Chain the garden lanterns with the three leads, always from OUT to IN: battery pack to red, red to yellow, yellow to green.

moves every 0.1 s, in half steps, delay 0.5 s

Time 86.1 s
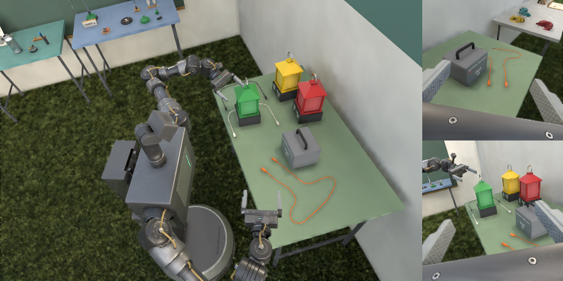C553 R515739362513507599599492487110e477783268 L498754510565529430425513436110e386741542

hold
R500496500 L500496500
R500486500e500488500 L500488500e500488500
R500474500e500474500 L500474500e500472500
R500460500e500460500 L500460500e500460500
R498452498e502452500 L498450500e500456500
R500444498e504446500 L500444500e500452500
R500448500e502450500 L500448500e500452500
R500454500e500454500 L500454498e500454500
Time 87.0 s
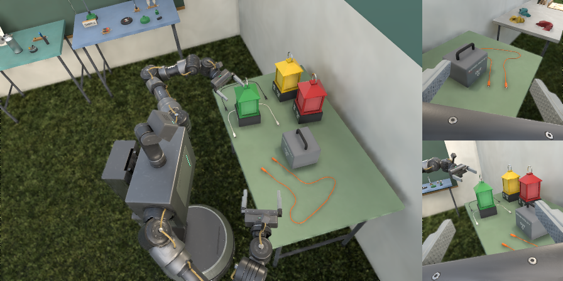C553 R515736362513507599599492487110e477781268 L498752510565529430425513436110e386739542

R500456500e500456500 L500456498e500456500
R500454500e500456500 L500454500e500456500
R500454500e500454500 L500454500e500454500
R498454500e500454500 L500454500e500454500
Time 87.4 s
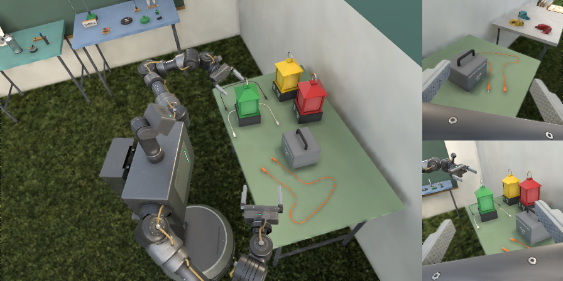C553 R515726362513507599599492487110e478771268 L498741510565529430425513436110e386729542

R500456500e500456500 L500456500e500454500
R500456500e500456500 L500456500e500456500
R500458500e498458500 L500458500e500458500
R500456500e498456500 L500456500e500456500
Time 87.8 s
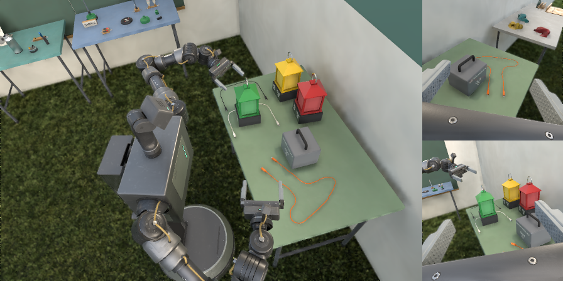C553 R515717362513507599599492487110e478762268 L498732510565529430425513436110e386721542

R500454500e498454500 L498454500e500454500
R500454500e498454500 L498454500e498452500
R498464498e494460500 L500462500e498452500
R500476498e494472500 L500474500e498464498
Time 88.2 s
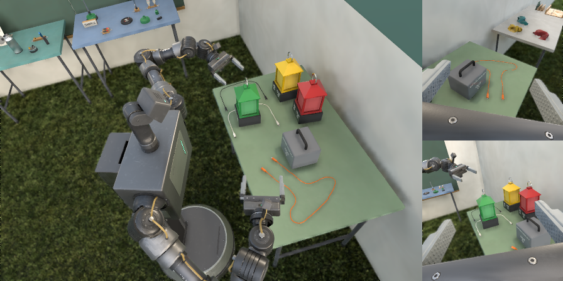C553 R515707362513507599599492487110e478753268 L498723510565529430425513436110e386712542

R500490500
hold
R500498500
hold
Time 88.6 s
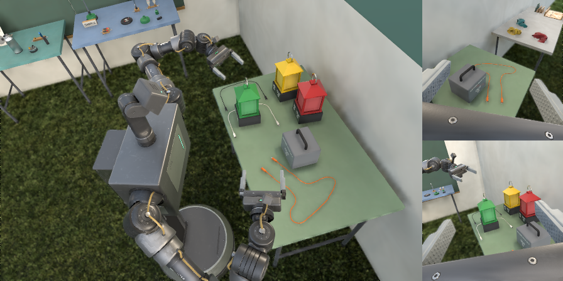C553 R515700362513507599599492487110e477744268 L498715510565529430425513436110e386702542

hold
L500498498
B500500503
B499500511
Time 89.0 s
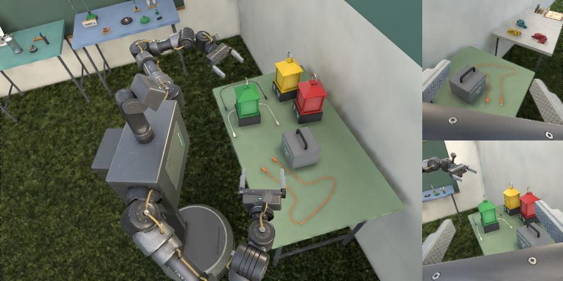C553 R515699362513507599599492487110e477743268 L498714510565529430425513436110e386700542

B498500524
R500498504 L496500502 B496500537
L494500504 B495500549
B494500559
B494500567
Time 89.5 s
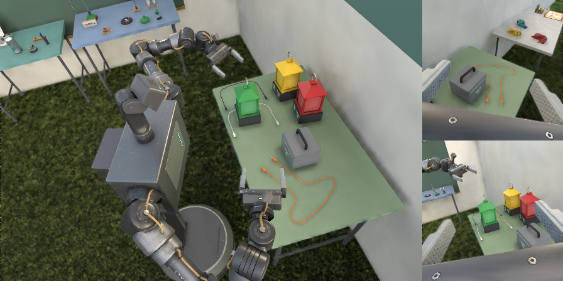C553 R515698363512507599599492488110e478742269 L497714511566529431425513435110e384700542

R498500500 L498500500 B493500573
R500500500 B492499578
L498498500 B492499580
B492499580
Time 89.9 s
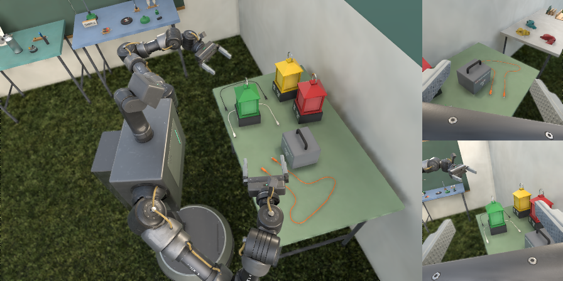C553 R517698379499507600600492502110e492742280 L478714522575529440435513425110e363700538

B493499577
B493499574
B494500566
B494500558
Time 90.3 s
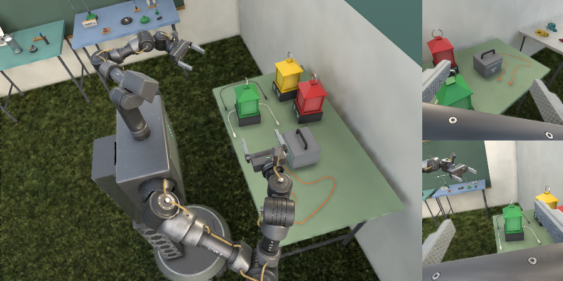C553 R514698404477507597597492524110e512742303 L445714536586529458453513413110e329700525

B495500549
L502500500 B496500538
R502500498 L504500500 B497500526
B499500513
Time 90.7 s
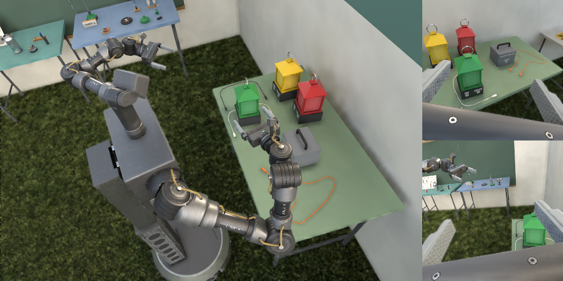C553 R507698428457507590589492544110e527742328 L411714541593529477473513405110e300700506

R504500496 L506500498
hold
hold
hold
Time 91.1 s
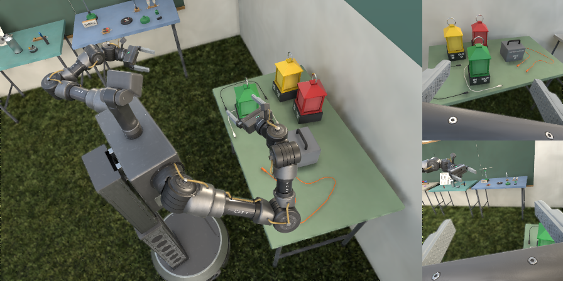C553 R500698440446507584583492554110e532742343 L391714541595529489484513402110e286700493

hold
hold
hold
hold
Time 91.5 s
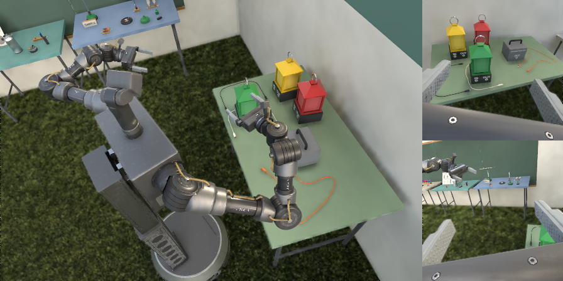C553 R501698439446507584583492554110e532742343 L392714541595529489485513402110e285700493

R508520502494500498460
R514542506486500496460
R524570510478502494460
R532588514472502492460
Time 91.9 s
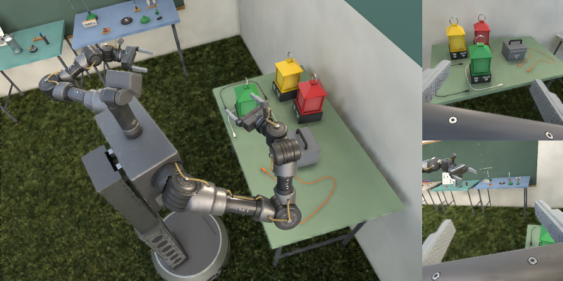C553 R500698439446507584583492554110e532742343 L391714541595529489484513402110e285700493

R536604514470502490472e508480486
R540608514470504490500e508476484
R538612512472506490500e504486484
R538608510476506490500e504484484
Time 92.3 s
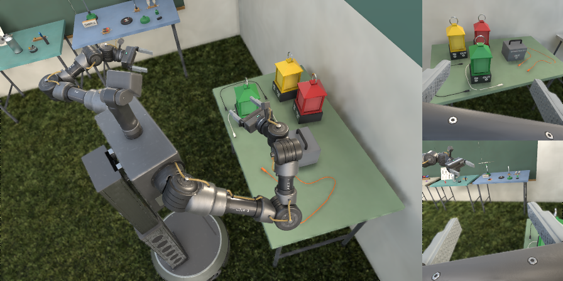C553 R504708441447517583584495555070e533741342 L391714541595529489485513402110e285700493

R536610510478506490500e502494490
R538610512480508490500
R536612512480508490500
R536608510482508490500
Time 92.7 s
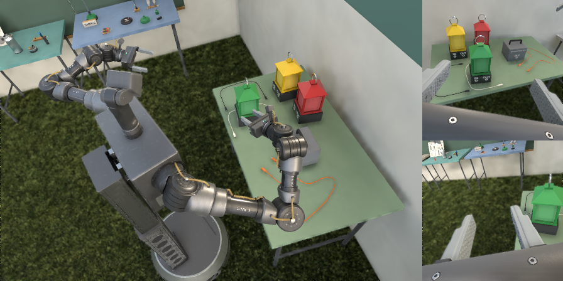C553 R511730444450536579585500553049e534738339 L392714541595529489485513402110e285700493

R536608510482508490500
R534608510482508490500
R534610510480508490500
R536610510480510490500
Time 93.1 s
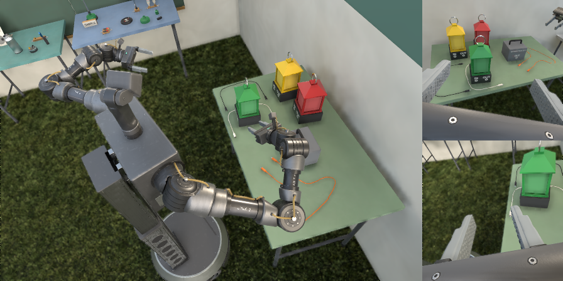C553 R518749446456549575587502550049e534739339 L392714541595529489485513402110e285700493

R536606510482510490500
R536606510482508490500
R538608510480508490500
R536608510480508490500
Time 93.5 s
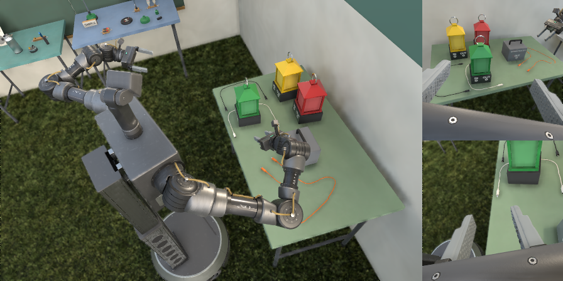C553 R525771447463560571589502545049e532742342 L391714541595529489485513402110e285700493

R536608510482508490500
R536606508484508490500
R536596508
R532586508496504496500
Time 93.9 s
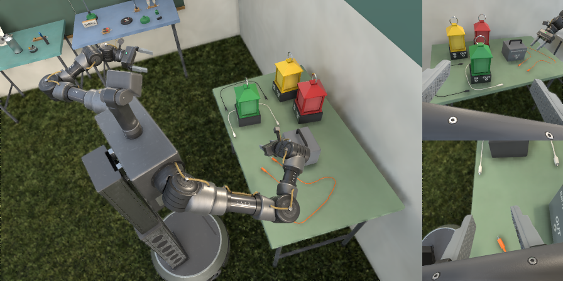C553 R532792449471571564592502540049e531746349 L392714541595529489485513402110e285700493

R526566506
R518546504502502498500
R510524502
hold
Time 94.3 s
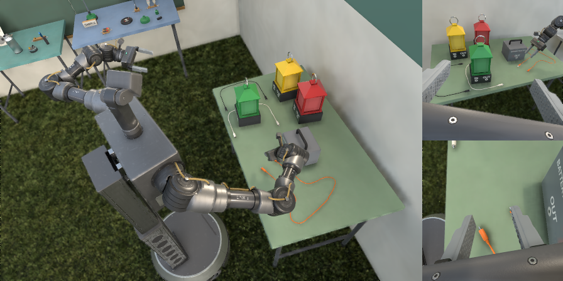C553 R540816451478579557594501535049e529749358 L391714541595529489485513402110e285700493

hold
hold
hold
R498518504500500500519
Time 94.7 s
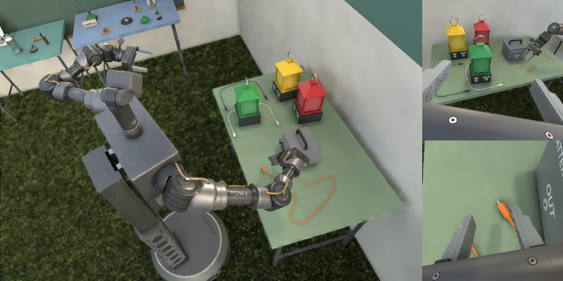C553 R543824452479579558594500534049e527752362 L392714541595529489485513402110e285700493

R496538510
R492552512
R494552512
R496546508
R498536506
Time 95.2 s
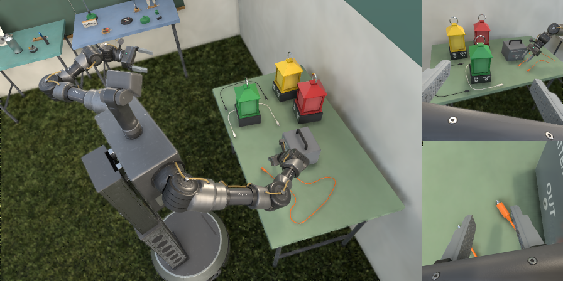C553 R543825452479579558594500534050e526752363 L392714541595529489484513402110e285700493

R498530504500502500500
R498526504e494500518
R500516500
R502506500
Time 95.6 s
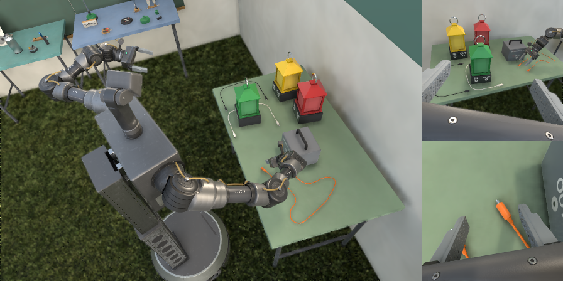C553 R542834455479579558594500534068e523755369 L392714541595529489485513402110e285700493

hold
hold
hold
R500504500
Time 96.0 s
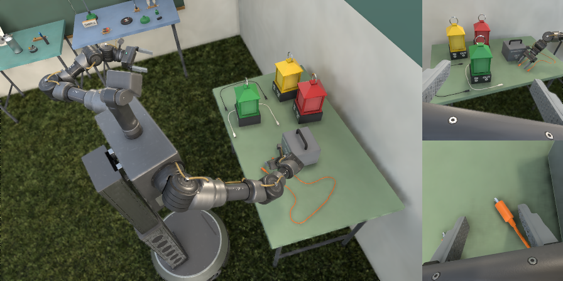C553 R541840455479579558594500534068e522755373 L392714541595529489485513402110e285700493

R500508500
hold
hold
hold
R498504500
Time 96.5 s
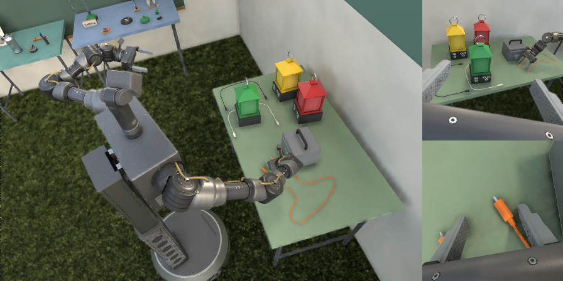C553 R542840455479579558594500534068e521755373 L392714541595529489485513402110e285700493

R498500500500500500460
R498500500500500500460
R500500500500500500460
R500500500500500500460
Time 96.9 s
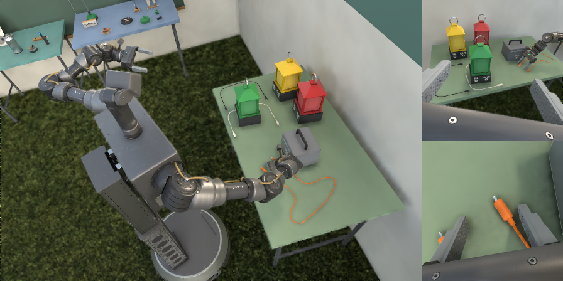C553 R542840455479579558594500534068e521755373 L391714541595529489485513402110e285700493

R500500500500500500463
hold
hold
hold
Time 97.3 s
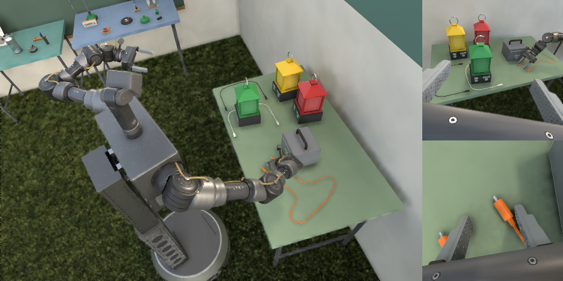C553 R542840455479579558594500534045e521755373 L392714541595529489484513402110e285700493

hold
hold
R500500500500500500510
R500500500500500500507
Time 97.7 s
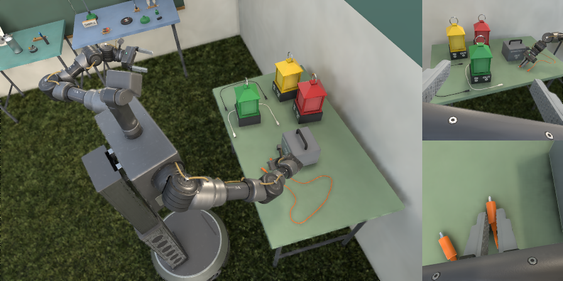C553 R542840455479579558594500534012e521755373 L392714541595529489485513402110e285700493

hold
hold
R500500502
R498498506
R498498508
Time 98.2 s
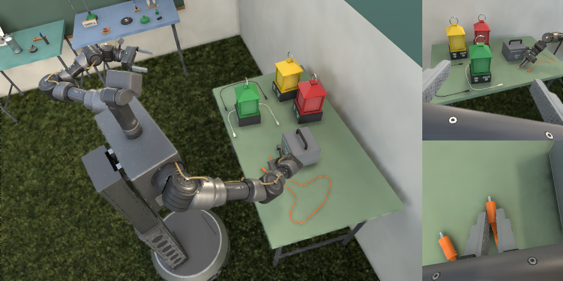C553 R542840455479579558594500534014e521755373 L391714541595529489485513402110e285700493

R496500510
hold
hold
hold
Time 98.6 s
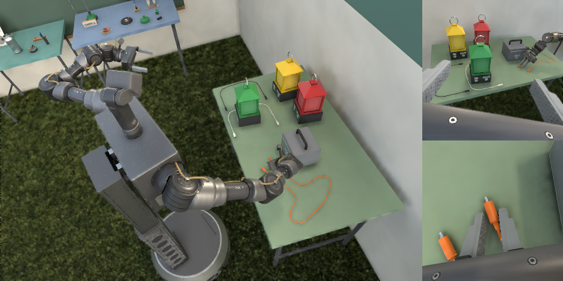C553 R541840456479579558594500534019e521755373 L392714541595529489484513402110e285700493

R500500500500500500481
hold
hold
hold
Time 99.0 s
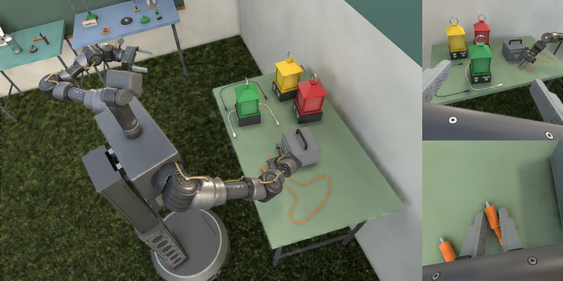C553 R541840457479579558594500534019e521755375 L391714541595529489485513402110e285700493

hold
hold
R502480498
R500456498
R498430500500510502500
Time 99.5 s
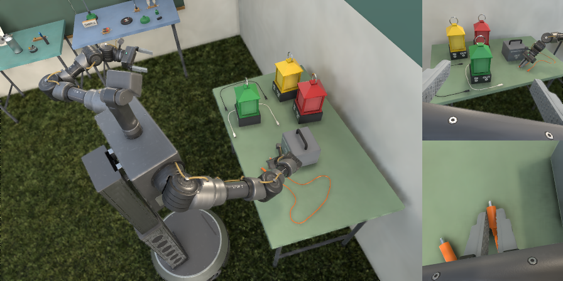C553 R541840457479579558594500534012e521755375 L392714541595529489485513402110e285700493

R492420502498520504500
R490420502498532504500
R490428502500536504500
R494446504500540504500
R498464504500540504500
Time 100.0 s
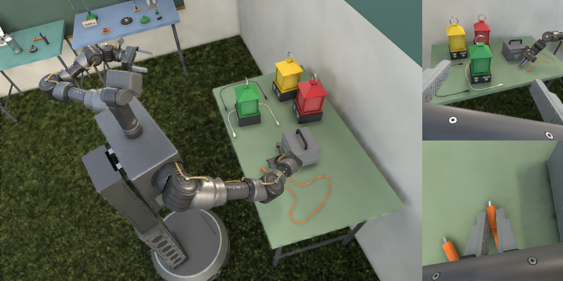C553 R541835457480579558594500533012e524754369 L392714541595529489484513402110e285700493

R502486506500540502500
R508502502500538500500
R510510504500540498500
R510512502500540498500
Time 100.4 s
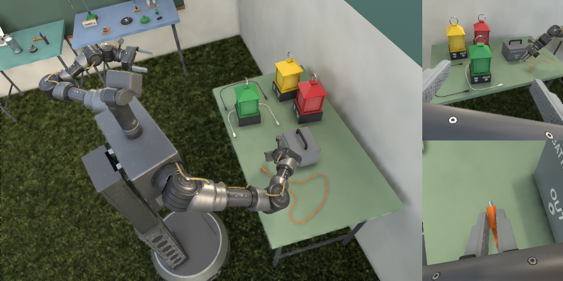C553 R539820458491579561599503512012e525754358 L391714541595529489484513402110e285700493

R508512502498540498500
R508512502498540500500
R508512504500540500500
R508514500500540498500
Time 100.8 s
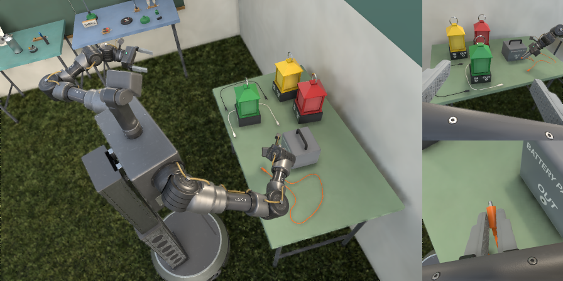C553 R540817458507579561599504484012e523758355 L392714541595529489484513402110e285700493

R510512500500540498500
R508512500498540498500
R508512498498540500500
R508512500498538498500
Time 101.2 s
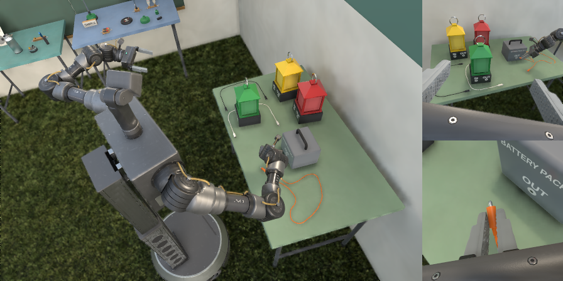C553 R542820459523579556591503458012e519763356 L392714541595529489484513402110e285700493

R510512498500540498500
R506512500500540498500
R506512498500540498500
R506512498500540498500
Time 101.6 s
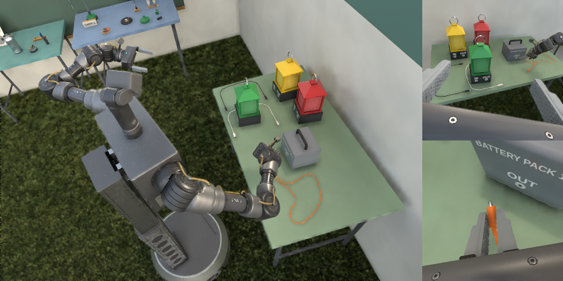C553 R544823459540580545573502432012e515767360 L392714541595529489485513402110e285700493

R506512498498540500500
R506512498498538500500
R510514500500532498500
R514520500500526498500
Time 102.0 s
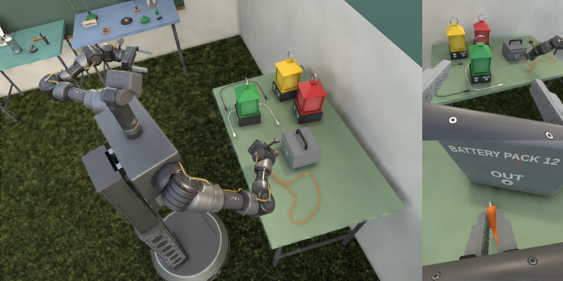C553 R545825459550579534555501416012e511770366 L392714541595529489485513402110e285700493

R520526502500516500500
R520530504
R516520502
hold
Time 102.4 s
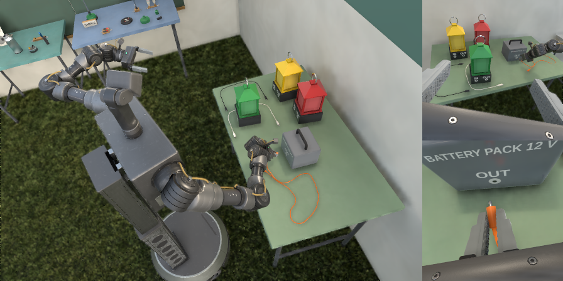C553 R547827458558579519531501405012e508771373 L392714541595529489485513402110e285700493

hold
hold
hold
R512500504
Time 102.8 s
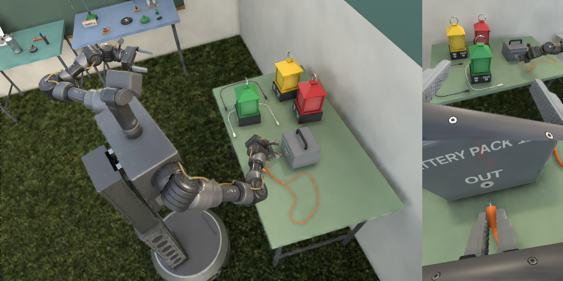C553 R550833459560579513521500402012e507769378 L392714541595529489485513402110e285700493

R524500506498500498500
R528498508
R522500506
R518498504
R516500502
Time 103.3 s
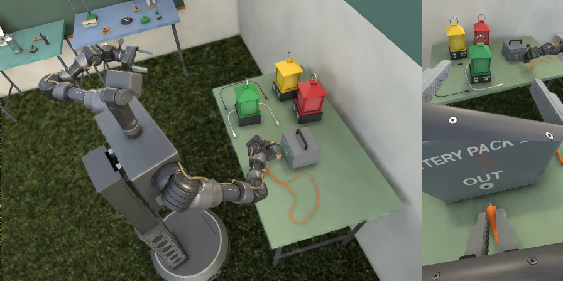C553 R551833459560579514522501402012e507769378 L391714541595529489485513402110e285700493

R516500502
R518502504
R520502504
R522502506
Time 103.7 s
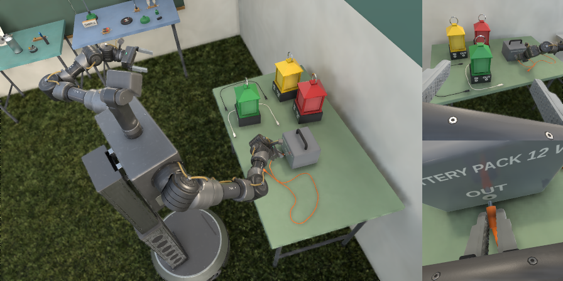C553 R556833461560579513522499402012e508767381 L392714541595529489485513402110e285700493

R520502504
R516502504
hold
hold
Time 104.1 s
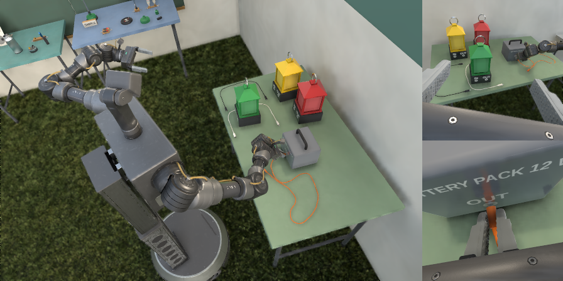C553 R558833461560579513522499402012e508766382 L391714540595529489485514402110e285700493

R512502502
R506500502
R500500500
R496500500
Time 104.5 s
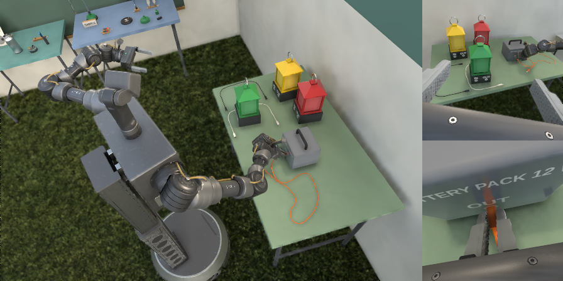C553 R558833461560579512522499402012e508766383 L391714540595529489485514402110e285700493

hold
R496498500
hold
hold
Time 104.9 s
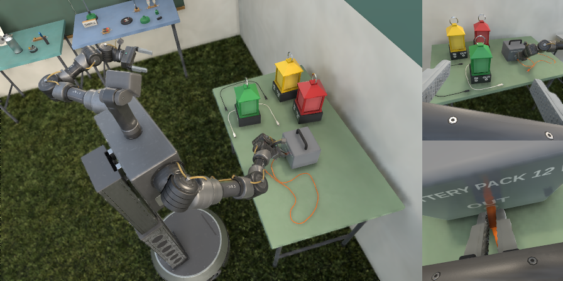C553 R558833461560579513522499402012e509766382 L391714541595529489485513402110e285700493

hold
R496498500500500500512
hold
hold
hold
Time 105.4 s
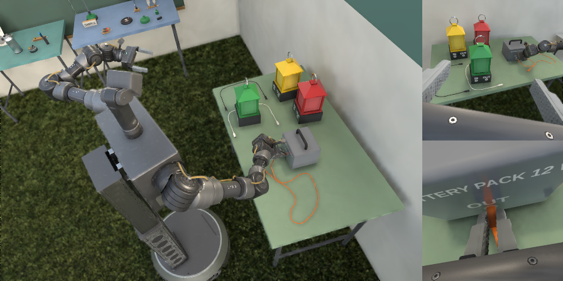C553 R558833461560579513522500402012e509766382 L392714541595529489484513402110e285700493

R494492498
R482476494
R470464492500496500526
R462460486500490498500
R462468484500480496500
